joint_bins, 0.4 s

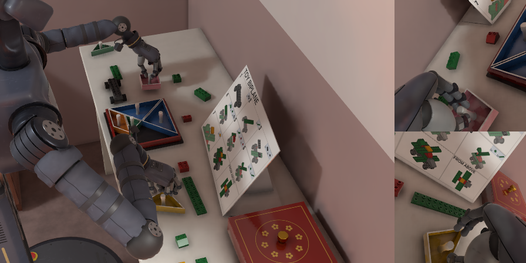R joints 44 40 -82 133 12 -106 101, 384 -132 75, 0 0 -100, 94 -34 0, 36, tips 15 22 124, 24 72 126, 6 72 126, -10 40 66, -21 39 59. L joints 7 57 -2 88 77 -62 -35, 504 454 75, 0 0 -100, -86 50 0, 6, tips 15 -34 123, 24 -55 125, 6 -56 125, -9 -40 62, -21 -39 56. Torso joints 699. Camera 108 -1206 1304, 25 70 -67, 94 -33 1

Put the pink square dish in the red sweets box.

128 128 128 128 128 128 128 94 128 128 128 128 128 128 128 128 128 128 128 128 128 128 128 130 143 135 163 137 109 148 0 128 128 129 128 128 128 128 128 128 127 128 125 128 128 127 128
